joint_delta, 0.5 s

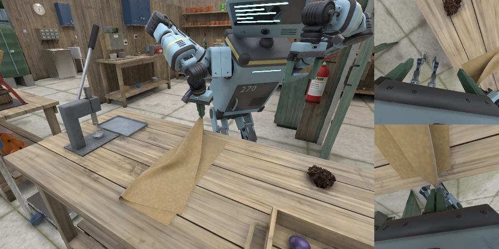R joints 45 128 -32 141 127 -60 65, 238 -372 122, -21 22 -95, -71 -70 -1, 2. L joints 151 4 -89 84 121 -96 81, 429 -48 311, 0 0 -100, 0 -100 0, 110. Torso joints 366. Camera 994 -653 464, -86 24 -45, 27 96 -1

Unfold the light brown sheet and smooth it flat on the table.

R756603194486445406301499 L501500500500500499500500
